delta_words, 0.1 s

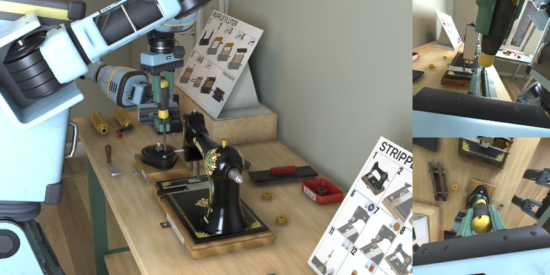R -115 467 1549, 0 100 -1, -68 -1 -73, 32. L -115 553 1552, 22 6 -97, -98 0 -22, 6. Base. Camera 696, 0 35 94, 100 0 0

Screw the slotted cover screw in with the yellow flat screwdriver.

R left 2 down 2 cw 10 open 15 L right 1 up 1 near 2 tipaway 0 open 1 B500500500
